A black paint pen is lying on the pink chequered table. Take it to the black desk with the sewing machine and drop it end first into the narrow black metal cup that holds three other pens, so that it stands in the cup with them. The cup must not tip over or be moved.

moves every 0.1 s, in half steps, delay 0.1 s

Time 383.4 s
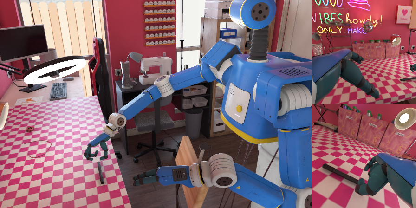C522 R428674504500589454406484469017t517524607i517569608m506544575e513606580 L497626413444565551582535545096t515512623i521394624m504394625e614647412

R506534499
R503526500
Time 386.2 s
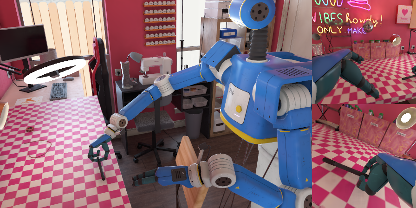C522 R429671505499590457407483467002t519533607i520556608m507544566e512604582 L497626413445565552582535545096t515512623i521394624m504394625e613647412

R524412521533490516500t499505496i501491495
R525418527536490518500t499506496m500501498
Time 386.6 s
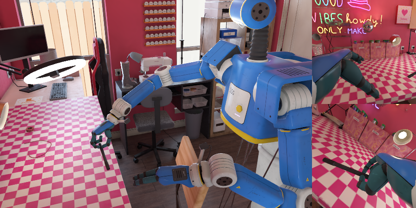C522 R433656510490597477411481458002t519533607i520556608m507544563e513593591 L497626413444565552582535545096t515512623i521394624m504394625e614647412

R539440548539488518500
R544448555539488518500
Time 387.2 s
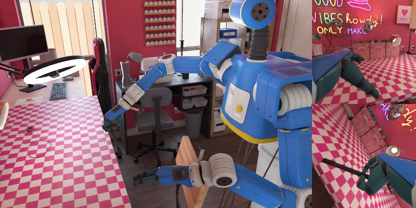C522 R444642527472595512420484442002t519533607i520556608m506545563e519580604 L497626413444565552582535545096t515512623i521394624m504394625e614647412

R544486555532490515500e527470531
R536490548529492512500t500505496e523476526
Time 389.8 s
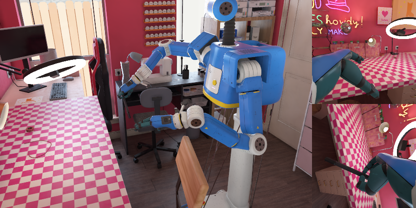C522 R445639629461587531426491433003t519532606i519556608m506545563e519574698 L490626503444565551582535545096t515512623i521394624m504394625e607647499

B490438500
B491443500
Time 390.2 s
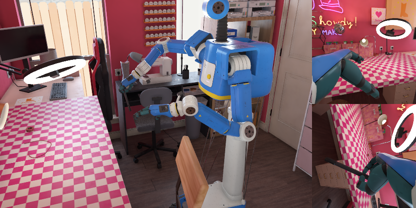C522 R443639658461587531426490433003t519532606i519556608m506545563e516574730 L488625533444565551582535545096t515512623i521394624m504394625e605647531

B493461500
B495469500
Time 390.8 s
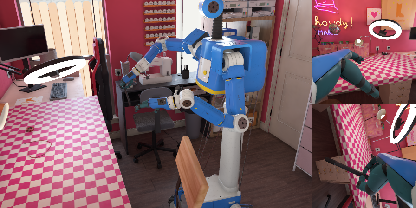C522 R442639674461587531426490433003t519532606i519556608m506545563e514574745 L487626548444566551582535545096t515512623i521394624m504394625e604647546

B500491491
B500483483
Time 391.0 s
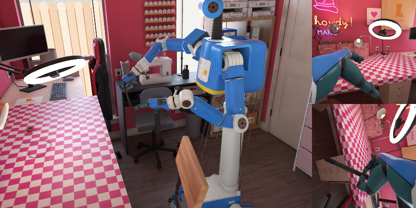C522 R442639674461587531426491434003t519532606i519556608m506545563e515574746 L486626548445565552583535544096t515512623i521394624m504394625e603647547

B500476475
B500467467
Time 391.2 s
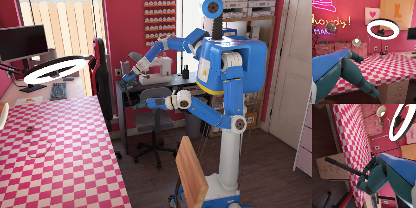C522 R442638680462586533424491436003t519532606i519556608m506545563e517574751 L483626553446565554584535542096t515512623i521394624m504394625e600647550

B499460460
B498453453
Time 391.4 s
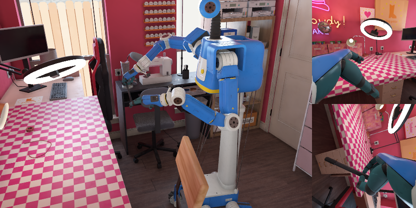C522 R443639697464586535421491440003t519532606i519556608m506545563e521574761 L477626568449565556586535538096t515512623i521394624m504394625e595648556

B498448446
B498444441
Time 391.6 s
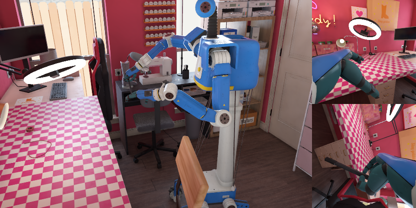C522 R445639720466587537416491446003t519532606i519556608m506545563e528573776 L470626588453565560588535531096t515512623i521394624m504394625e587648567

B498438435
B497435433
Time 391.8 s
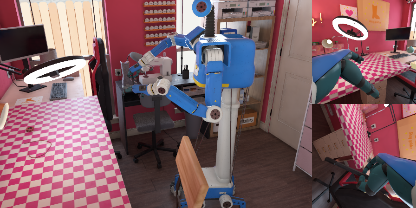C522 R451639745470587540412491453003t519532606i519556608m507545563e537573794 L464626613459565564591535523096t515512623i521394624m504394625e578648580

B496429427
B496428426
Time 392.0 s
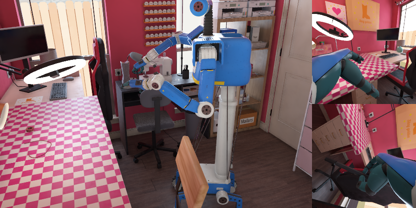C522 R462639781475587543407491465003t519532606i519556608m506545563e557574822 L458626647467565568593535512096t515512623i521394624m504394625e567648605

B496425423
B496426424
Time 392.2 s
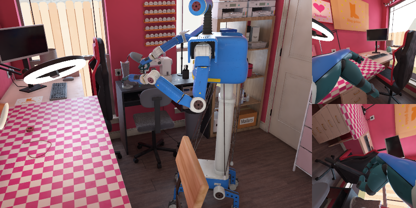C522 R472639804479587545404491473003t519532606i519556608m506545563e566574833 L457626671473565571594535504096t515512623i521394624m504394625e563648615

B496425422
B496426423
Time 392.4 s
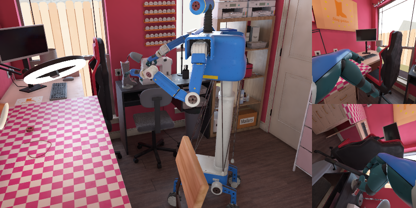C522 R489639834484587547402491484003t519532606i519556608m507545563e585574851 L459626704481565573593535493096t515512623i521394624m504394625e558648635

B496429426
B497431429
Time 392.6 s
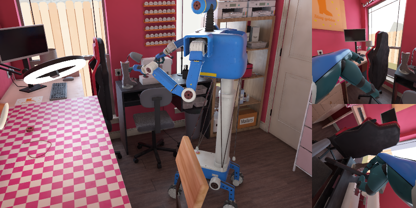C522 R514639867491587549400491498003t519532606i519556608m507545563e617574874 L466626742491565575592535480096t515512623i521394624m504394625e554647665

B497435433
B497438436
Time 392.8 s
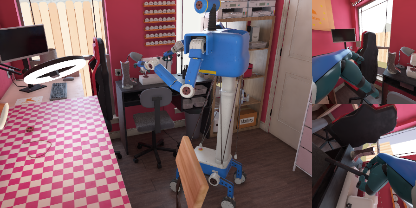C522 R529639884494587549401490505003t519532606i519556608m507545563e627574880 L472626763497566575590535473096t515512623i521394624m504394625e554647674

B497443441
B499449448
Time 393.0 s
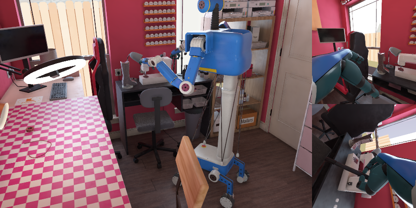C522 R549640902499587550401490514003t519532606i519556608m506545563e647574889 L482626787504566575587535465096t515512623i521394624m504394625e555647692

B499454453
B499462460
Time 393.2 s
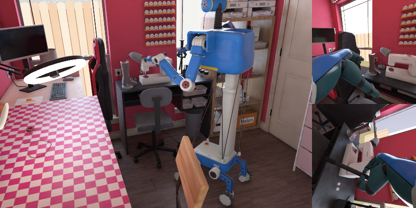C522 R567639915502587550403490522003t519532606i519556608m506545563e664574896 L491626806509565575584535459096t515512623i521394624m504394625e557647706

B499470468
B500477476
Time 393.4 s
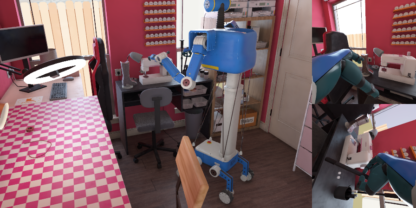C522 R581640925505587549404490527003t519532606i519556608m506545563e678574900 L499626819514566574582535454096t515512623i521394624m504394625e559647717

B500484484
B500492492
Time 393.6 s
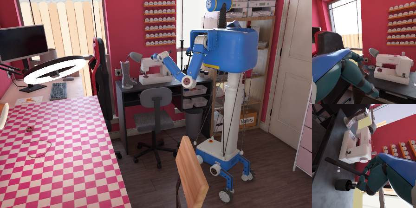C522 R589639929507587549405490530003t519532606i519556608m506545563e686574902 L504626827516566574580535452096t515512623i521394624m504394625e561647724

hold
hold
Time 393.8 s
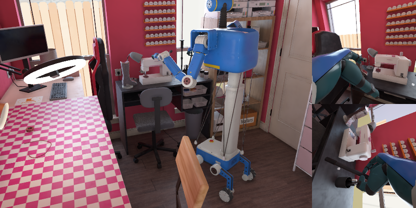C522 R591639930507587549405490531003t519532606i519556608m507545563e690574903 L505626828516565574580535451096t515512623i521394624m504394625e562647726

hold
hold
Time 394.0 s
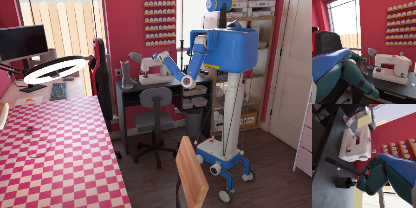C522 R590639930507587549405491531003t519532606i519556608m506545563e690574903 L504626828517565574580535451096t515512623i521394624m504394625e562647726

hold
hold
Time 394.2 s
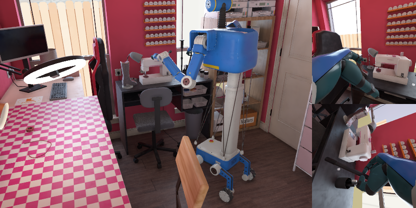C522 R590639929508587550405491531003t519532606i519556608m506545563e690574903 L504626827517565574580535451096t515512623i521394624m504394625e562647726

hold
hold
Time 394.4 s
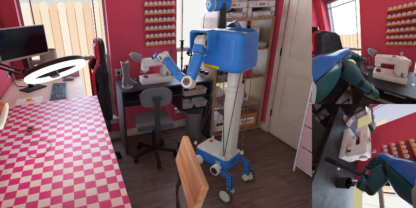C522 R591639930507587549405491531003t519532606i519556608m506545563e690574903 L505626828517565574580535451096t515512623i521394624m504394625e562648727

hold
R495492519507500495500
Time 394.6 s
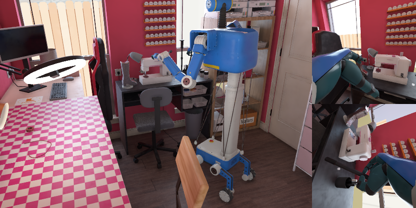C522 R591639930507587549405491531003t519532606i519556608m506545563e690574903 L505626828517565574580535451096t515512623i521394624m504394625e562648727

R491486544513498493500
R485482567520498488500
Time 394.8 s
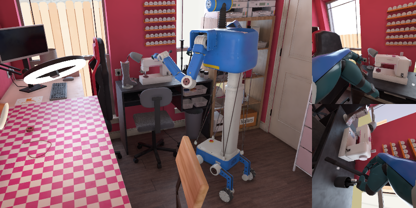C522 R590639932509585552405492530003t519532606i519556608m507545563e690574903 L505626828517565574580535451096t515512623i521394624m504394625e562648727

R482484578523498487500t498502498
R479486588527498485500t498503498i501495498
